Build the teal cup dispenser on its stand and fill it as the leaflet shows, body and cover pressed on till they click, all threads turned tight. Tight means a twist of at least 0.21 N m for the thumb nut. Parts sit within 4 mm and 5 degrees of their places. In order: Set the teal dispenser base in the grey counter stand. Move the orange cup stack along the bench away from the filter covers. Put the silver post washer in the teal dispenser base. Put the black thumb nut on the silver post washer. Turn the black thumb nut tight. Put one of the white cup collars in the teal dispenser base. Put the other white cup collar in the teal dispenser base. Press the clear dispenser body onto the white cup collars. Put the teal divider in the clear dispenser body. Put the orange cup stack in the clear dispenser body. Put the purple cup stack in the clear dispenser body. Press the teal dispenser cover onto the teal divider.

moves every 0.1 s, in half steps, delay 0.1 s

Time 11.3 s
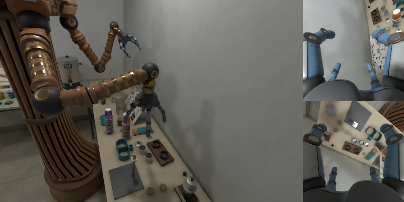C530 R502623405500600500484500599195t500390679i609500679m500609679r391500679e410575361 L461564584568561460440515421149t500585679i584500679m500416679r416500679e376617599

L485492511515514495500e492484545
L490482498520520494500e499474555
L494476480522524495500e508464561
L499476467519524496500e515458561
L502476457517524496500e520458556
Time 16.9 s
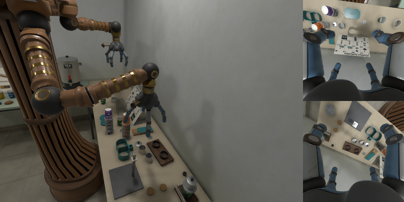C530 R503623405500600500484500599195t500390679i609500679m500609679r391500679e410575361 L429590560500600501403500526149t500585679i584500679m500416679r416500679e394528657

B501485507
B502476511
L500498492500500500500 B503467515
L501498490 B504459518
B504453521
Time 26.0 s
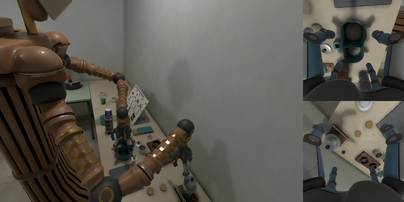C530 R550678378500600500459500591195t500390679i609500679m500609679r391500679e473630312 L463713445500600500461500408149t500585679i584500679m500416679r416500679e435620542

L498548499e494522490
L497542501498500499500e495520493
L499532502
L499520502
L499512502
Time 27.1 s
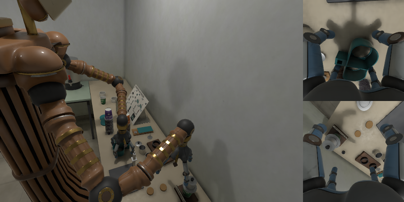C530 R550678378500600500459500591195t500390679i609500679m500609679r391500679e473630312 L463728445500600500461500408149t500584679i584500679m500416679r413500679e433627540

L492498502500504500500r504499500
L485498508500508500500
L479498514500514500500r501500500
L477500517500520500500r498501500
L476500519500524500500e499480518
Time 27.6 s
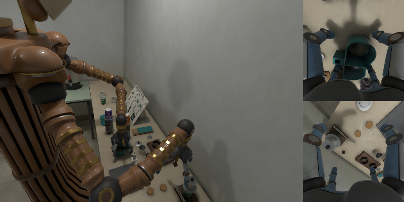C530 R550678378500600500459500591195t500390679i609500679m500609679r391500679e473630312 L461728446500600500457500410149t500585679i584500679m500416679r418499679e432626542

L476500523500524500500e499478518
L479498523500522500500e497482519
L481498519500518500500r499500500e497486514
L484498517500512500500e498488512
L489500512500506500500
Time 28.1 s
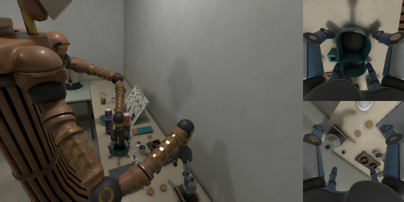C530 R550678378500600500459500591195t500390679i609500679m500609679r391500679e473630312 L455728451500600500439500421149t500585679i584500679m500416679r416500679e431621546

L496500507500504500500
hold
hold
hold
Lt500495500i495500500m500504500r505500500
hold
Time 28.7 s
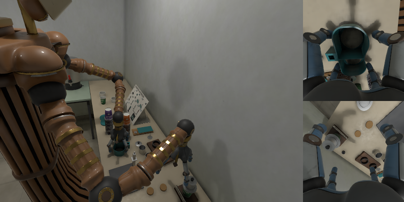C530 R550678378500600500459500591195t500390679i609500679m500609679r391500679e473630312 L454728453500600500435500424149t500584679i584500679m500416679r416500679e431620548

Li495500500m500504500r505500500
Lt500498500i495500500m500504500r505500500
Li495500500m500504500r505500500
Lt500498500i495500500m500504500r505500500
Lt500497500i500500501m500505500r500499500
Lt500497500i501500500m500505500
Lt500497500m500505500
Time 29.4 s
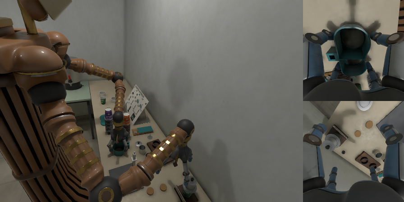C530 R550678378500600500459500591195t500390679i609500679m500609679r391500679e473630312 L454728453500600500435500424133t500577679i579500679m500424679r423500679e431620548

Lt500497500m500499500
Lt500496500m500499500
Lt500496500
Lt500496500
Lt500496500
Li493500500m500507499r507500500
Lt500489498i480500499m500520498r519500499
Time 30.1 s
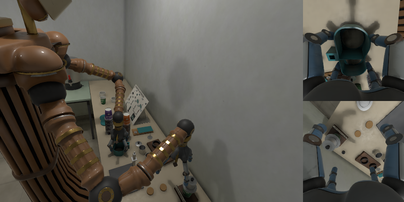C530 R550678378500600500459500591195t500390679i609500679m500609679r391500679e473630312 L454728453500600500435500424127t500571679i579500679m500424679r422500679e431620548

Lt500481496i469500496m499531495r531500496
Lt500479496i468501496m498530495r533499495
Li469503496m496526496r533498495
Li470504496m495525496r533497495
Li470505496
Li470506496m494525496
hold
Rt500505500i495500500m500495500r505500500 L496494495
Rt500511500i489500500m500489500r511500500 L496488486i470507496m493525496r533495495
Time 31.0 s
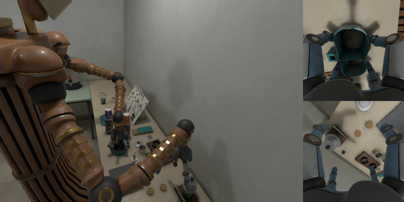C530 R550678378500600500459500591195t500391679i609500679m500609679r391500679e473630312 L454728453500600500435500424117t500568678i575498679m503432678r425502679e431620548

Rt500511500i489500500m500489500r511500500 L494474469
Rt500509500i489500500m500489500r511500500 L489458449500498500500
Rt500506500i489500500m500489500r511500500 L491440436500496500500i470509496m491525496e534490457
Rt500505500i489500500m500489500r511500500 L499422434500494500500e541478454
Rt500506500i489500500m500489500r511500500 L505408435500492500500e541474454
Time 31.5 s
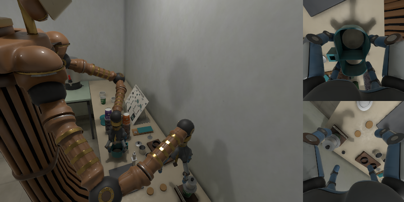C530 R550678378500600500459500591165t500406679i591500679m500591679r409500679e473630312 L453717441500600500437500422117t500568678i575498679m503432678r425502679e436619541

Rt500507500i489500500m500489500r511500500 L508404438500488500500e539472453
Rt500508500i489500500m500489500r511500500 L512404440500486500500i470510496m490525496r533494495e537470452
Rt500508500i489500500m500489500r511500500 L512402440500488500500e535470451
Rt500509500i489500500m500489500r511500500 L511402442500488500500e536464449
Rt500509500i489500500m500489500r511500500 L512402443500486500500i470511496m489524496r533493495e536462446
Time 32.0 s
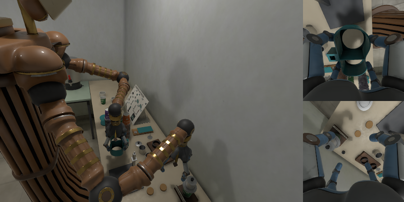C530 R550678378500600500459500591137t500418679i574500679m500574679r426500679e473630312 L456691424500600500446500416117t500568678i575498679m503432679r425502679e446612529

Rt500509500i488500500m500488500r512500500 L515404442500486500500e533462443
Rt500509500i488500500m500488500r512500500 L515404442500486500500i471512495m488524495r534493494e531458442
Rt500510500i488500500m500488500r512500500 L515404442500488500500e529454441
Rt500511500i487500500m500487500r513500500 L515408442500490500500e527454442
Rt500512500i487500500m500487500r513500500 L515426447501490498500e522460442
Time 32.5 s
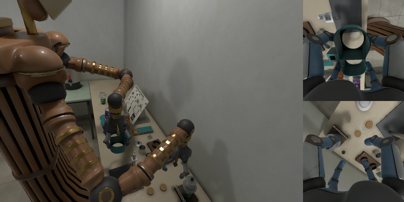C530 R550678378500600500459500591108t500431679i558500679m500558679r442500679e473630312 L460668410500600500456500410117t500568678i575499679m503432679r425502679e455600514

Rt500512500i487500500m500487500r513500500 L512452452i471513495m487524495r534492494e516474449
Rt500513500i487500500m500487500r513500500 L509480466498496499500e508490464
Rt500513499i487500499m500487499r513500499 L503506486
Rt500513499i494500499m500494499r506500499 L497514501i472514495m486524495r534491494
Rt500513500i494500500m500494500r506500500
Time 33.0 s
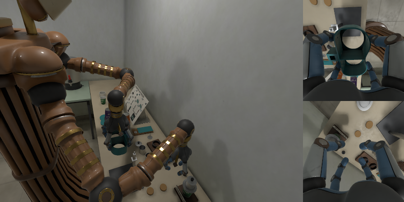C530 R550678378500600500459500591064t500453679i537500679m500537679r463500679e473630312 L464658399500600500462500408117t500568678i575499679m503432679r425502679e459594503

Rt500511500i496500500m500496500r504500500 L496500503
Rt500502499i495500498m500495498r506500498
Rt500512495i478500491m500478491r522500491 Li472515495m485524495r533491494
Rt500504500i499500500m500499500r501500500
Rt500509497i490500496m500490496r510500496
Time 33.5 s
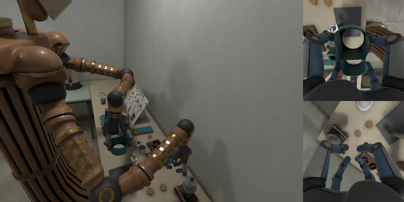C530 R550678378500600500459500591042t500466677i527500676m500527676r473500676e473630312 L464659399500600500461500408117t500568678i575499679m502432679r425501679e459595503

Rt500496502i510500504m500510504r490500504 Li473516495m484523495r533490494
Rt500497502
hold
hold
hold
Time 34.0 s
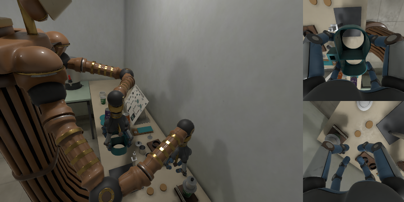C530 R550678378500600500459500591044t500468679i531500678m500531678r469500678e473630312 L464659399500600500461500408117t500568678i575499679m502432679r425501679e459595503

Lm483523495
hold
Lr532489495
hold
L498498499
L502498496
L504496493
L510496485
L517496477
L522496471500500500500
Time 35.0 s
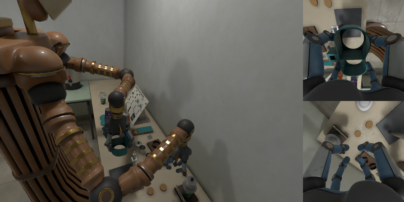C530 R550678378500600500459500591044t500468679i531500678m500531678r469500678e473630312 L466659397500600500461500408117t500568678i575499679m502432679r425501679e459595501

L525498466e506492460
L526498464500502500500e505492462
L527500467e503496465
L524508472498500499500e501502469
L517516477e500506475
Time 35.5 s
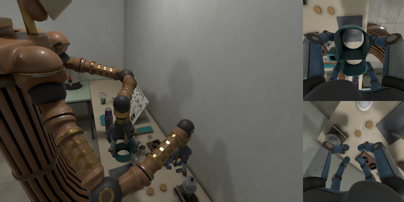C530 R550678378500600500459500591044t500468679i531500678m500531678r469500678e473630312 L473659388499600500461500408117t500568678i575499679m502432679r425501679e460594491

L508524489e499512481
L499528497e498516492
L496526503e496518498
L496520503500500500500e497512496
L497512501
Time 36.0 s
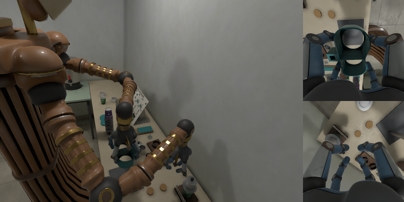C530 R550678378500600500459500591044t500468679i531500678m500531678r469500678e473630312 L476665385499600500461499408117t500568678i575499679m502432679r425501679e460597488

L496506500
hold
L497498501i473517495m483524495r532488494
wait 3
L497500501
L496504503498500499500
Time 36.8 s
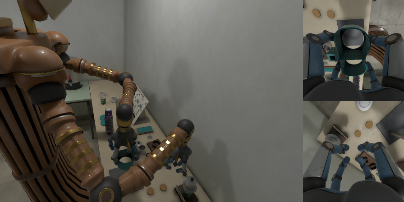C530 R550678378500600500459500591044t500468679i531500678m500531678r469500678e473630312 L476668385499600500461499408117t500568678i575499679m502432679r425501679e460598488

L496506503
L496508503
L497508501
L496508500
L496510500
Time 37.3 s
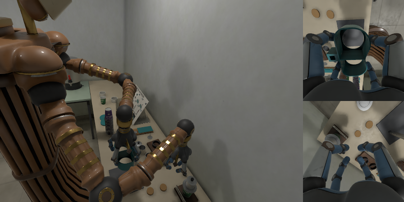C530 R550678378500600500459500591044t500468679i531500678m500531678r469500678e473630312 L476670385499600499461499408117t500568678i575499679m502432679r424501679e459599488

L497512501
L497510501
L497508501501500498500
L497508501
R497496501 L496510500
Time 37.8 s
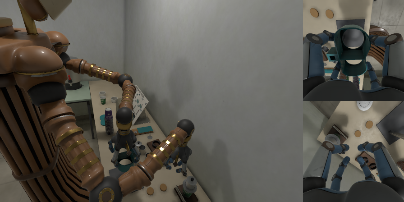C530 R550678378500600500459500591044t500468679i531500678m500531678r469500678e473630312 L476673385499600500461499408117t500568678i575499679m502432679r424501679e459601488

L497510501
L497508501
L497508501499500497500e500500500
L496510500e500500500
L497508501t500481497r532487494
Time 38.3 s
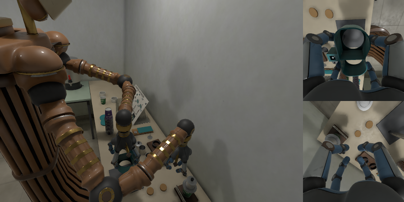C530 R550678378500600500459500591044t500468679i531500678m500531678r469500678e473630312 L476676385499600500461500408117t500568678i575499679m502432679r425501679e458602488

L497508501
L497510501
L497510501
L497508501
L497508501
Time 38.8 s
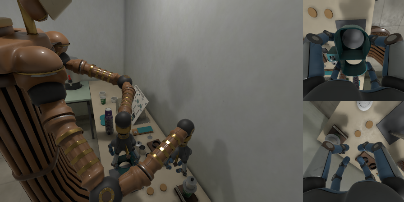C530 R550678378500600500459500591044t500468679i531500678m500531678r469500678e473630312 L476680385500600500461500408117t500568679i575499679m502432679r424501679e458604488

L497508501
L497506501
hold
hold
L497498501500500500500
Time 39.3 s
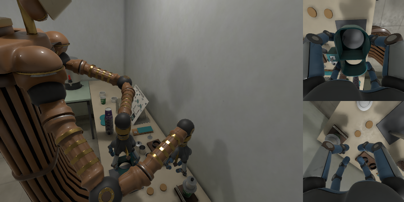C530 R550678378500600500459500591044t500468679i531500678m500531678r469500678e473630312 L476681385501600500461501408117t500569679i575499679m502432679r424501679e458604487

hold
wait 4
L497498501
hold
hold
Lt500490499i486504499m495513499r517496499
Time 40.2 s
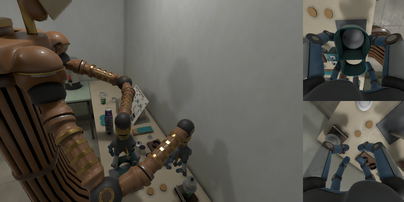C530 R550678378500600500459500591044t500468679i531500678m500531678r469500678e473630312 L476681385501600501462501408118t500569679i575499679m503432679r424502679e458604487

Lt500499500i500500501m500501500r500500501
Lt500501500i501500500m500499500r499500500
Lt500502500i501501500m499498500r499499500
Lt500502500i501502500m499498500r498499500
Lt500502500i502502500m499497500r498499500
Lt500511500i509501500m498489500r492498500
Lt500516500i512501500m498486500r486498500
Lt500511500i508500500m498489500r491499500
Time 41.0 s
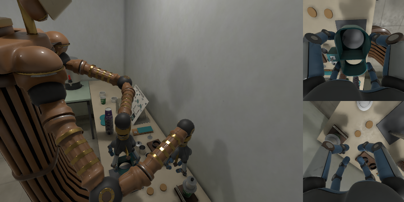C530 R550678378500600500459500591044t500468679i531500678m500531678r469500678e473630312 L476681385501600500461501408129t500575679i580500679m502426679r419501679e458604487

Lt500503500i502500500r498500500
Li498500500r503500500
Li497500500r505500500
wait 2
L496488503t500495500i496500500m500506500r503500500
L496474503t500490500i491500500m500511500r509500500
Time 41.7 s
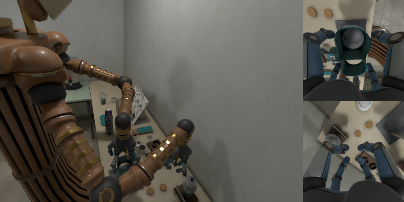C530 R550678378500600500459500591044t500468679i531500678m500531678r469500678e473630312 L476681385501600500461501408149t500585679i585500679m500415679r415500679e458604487

L497446505500502500500t500490500i489500500m500512500r511500500
L495424513500508500500t500493500i489500500m500512500r511500500e509460512
L492424548500520500500t500496500i501500500m500512500r498500500e508458545
L488440586502534501500t500496500m500512500e500468580
L483456607499544502500t500493500m500512500e492478600
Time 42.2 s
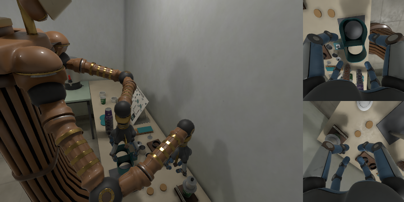C530 R550678378500600500459500591044t500468679i531500678m500531678r469500678e473630312 L475667389501600500455501411122t500573679i573500679m500432679r426500679e459597493

L483468611501550503500t500489500m500512500e485482603
L483476611502554501500t500488500m500512500e479484602
L483480607502556501500t500488500m500506500e475480598
L484482605504558502500t500488500m500505500
L484486605503560504500t500498500i497500500r503500500
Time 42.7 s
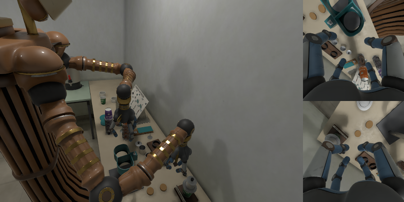C530 R550678378500600500459500591044t500468679i531500678m500531678r469500678e473630312 L471658421502600499416501446088t500556679i578500679m500449679r420500679e455591522

L484488605503560504500t500494498i484500499m500514496r516500499
L485490608502560501500t500495500i496500500m500502500r504500500e453482593
L483492607502560501500t500496500i495500500r505500500e447482590
L483494607502560501500t500498501i494500500r506500500e442484587
R497498501 L483496607501558503500i488500500r512500500e436486586
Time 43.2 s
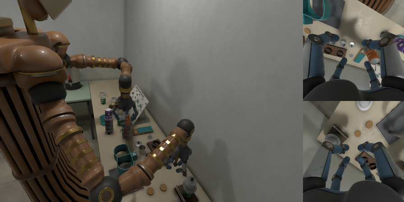C530 R550678378500600500459500591044t500468679i531500678m500531678r469500678e473630312 L467655450501600499400501501075t500548679i570500679m500454679r428500679e442587548

L484500610501554503500i488500500r512500500e428492584
L483504611502548501500i488500500r512500500e422492581
L483512607502542501500i488500500r512500500e423496572
L487522588502534501500t500498499i497500499m500503499r503500499e434504555
L491530563502524501500t500490497i488500497m500514496r512500497e451512537
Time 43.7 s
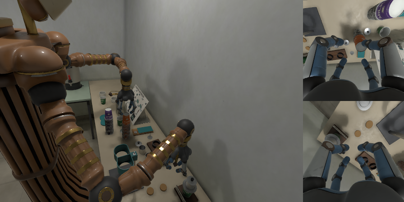C530 R550678378500600500459500591044t500468679i531500678m500531678r469500678e473630312 L463657479500600499411500546075t500548679i552500679m500453679r447500679e421585571

L492530532502512501500t500501500i498500500m500499500r502500500e474514518
L495524509i498500501r503500501e494512503
L497512501r500500501e505504496
L498502499
hold
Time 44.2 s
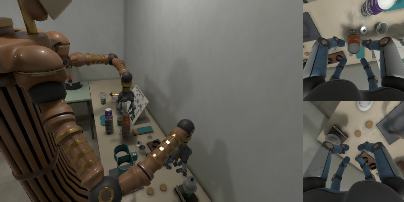C530 R551678378500600500459500591044t500468679i531500678m500531678r469500678e473630312 L463663485499600500415499553075t500548679i548500679m500453679r451500679e414588576

hold
hold
hold
hold
L499504502
L498512504
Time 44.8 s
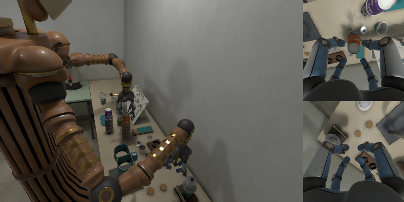C530 R550678378500600500459500591044t500468679i531500678m500531678r469500678e473630312 L463663485499600500415499553076t500548679i548500679m500452679r451500679e414587576

L500524504499500497500
L500534504
L498544504
L496550503
L497550501
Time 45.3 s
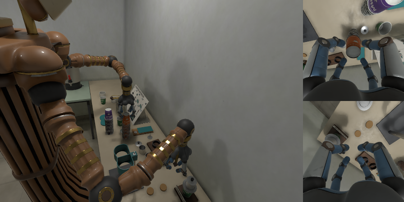C530 R550678378500600500459500591044t500468679i531500678m500531678r469500678e473630312 L463672485500600500415500553076t500548679i548500679m500452679r451500679e413592576

L496548500e501520494
L497540501e500516496
L497532501
L497522501
L496512500
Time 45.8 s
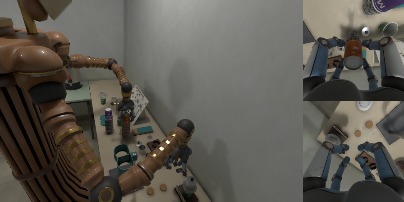C530 R550678378500600500459500591044t500468679i531500678m500531678r469500678e473630312 L463684485500600500415500553076t500548679i548500679m500452679r451500679e412599575

L497504501
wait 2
Lt500498500i497500500m500502500r502500500
Lt500495500i495500500m500504500r504500500
Li495500500m500504500r504500500
Lt500495500i495500500m500504500r504500500
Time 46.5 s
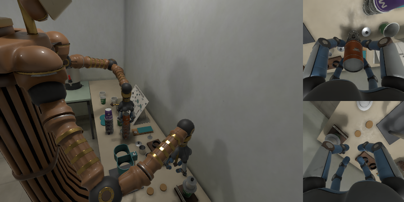C530 R550678378500600500459500591044t500468679i531500678m500531678r469500678e473630312 L463685485500600500415500553072t500546679i546500679m500454679r453500679e412600575

Lt500495500i495500500m500504500r504500500
Lt500495500i495500500m500504500r504500500
Lt500495500i495500500m500504500r504500500
Lt500495500i495500500m500504500r504500500
Lt500501500i499500500m500501500r504500500
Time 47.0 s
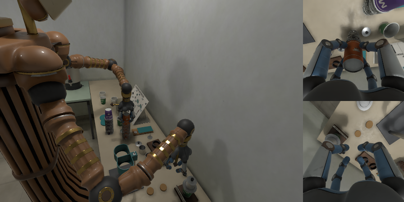C530 R550678378500600500459500591044t500468679i531500678m500531678r469500678e473630312 L463685485500600500415500553060t500539679i539500679m500459679r458500679e412600575

Lt500499500i498500499r500499500
Lt500495498i493500497m500506498r504500498
Lt500491496i488500495m500511496r509500496
Lt500490496i485501494m500514495r513500495
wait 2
L497488501
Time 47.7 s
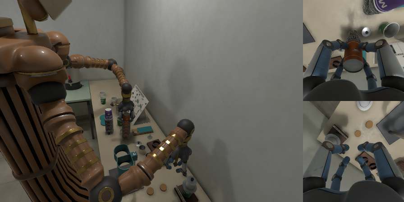C530 R551678378500600500459500591044t500468679i531500678m500531678r469500678e473630312 L463685485500600500415500553055t500536678i537500678m500461678r461500678e412600575

L494478499
L482472488
L465470472
L448474456
L438482446e527500480
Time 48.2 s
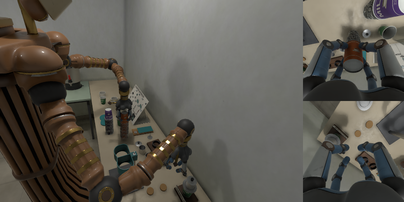C530 R550678378500600500459500591044t500468679i531500678m500531678r469500678e473630312 L458679481501600500415501553055t500536678i537500678m500461678r461500678e413598575

L434492442
L434496442
L435500444
L435504447
L443510454
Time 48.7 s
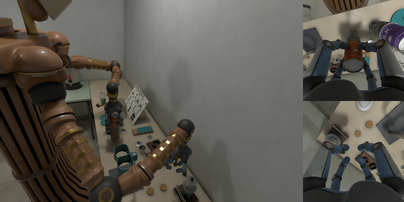C530 R551678378500600500459500591044t500468679i531500678m500531678r469500678e473630312 L443677467501600500415501553055t500536678i537500678m500461678r461500678e420602568

L452512458e526520469
L465518472
L477522483
L488518493
L494512499
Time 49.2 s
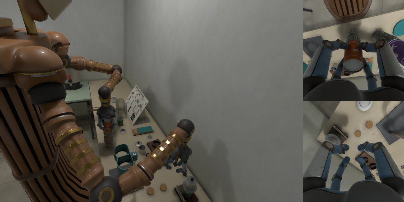C530 R551678378500600500459500591044t500468679i531500678m500531678r469500678e473630312 L432682457500600500415500553055t500536678i537500678m500461678r462500678e426608561

L497506501
hold
hold
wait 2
L500502500
L500504500
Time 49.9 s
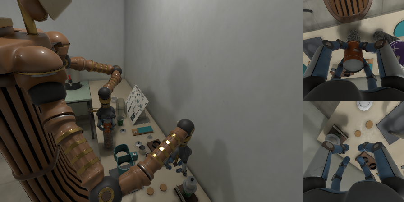C530 R550678378500600500459500591044t500468679i531500678m500531678r469500678e473630312 L432684457500600500415500553055t500536678i537500678m500461678r462500678e425610560

L497504501
hold
L497500501
L497500501i487501496m501513495
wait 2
Lt500495499i495501498m501509497r504500499
Lt500511504i514501504m501490504r482500506
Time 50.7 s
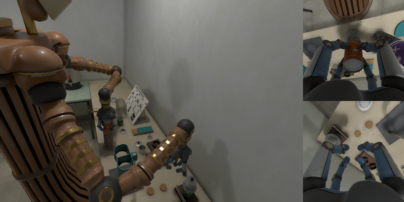C530 R550678378500600500459500591044t500468679i531500678m500531678r469500678e473630312 L432685457500600500415500553055t500536678i537500679m500462678r462500678e425610560

Lt500537508i563500504m500469506r432499502
Lt500561503i589500491m499446504r403499484
Lt500553498i585500476m499443498r418500475
Lt500532494i545500481m500459494
Lt500515495i517500490m500478494r484500488
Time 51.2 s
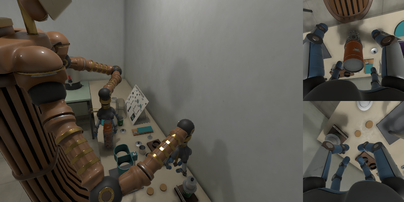C530 R551678378500600500459500591044t500468679i531500678m500531678r469500678e473630312 L432685457500600500415500553162t500594684i620500675m500412684r372500671e425610560

Lt500509497i512500491m500491497r494500494
Lt500506498i505500495
L497500501i510500491
L497498501t500493500i506500494m500503500
R502494508500496500500e514484503 L497486501t500487500m500509500
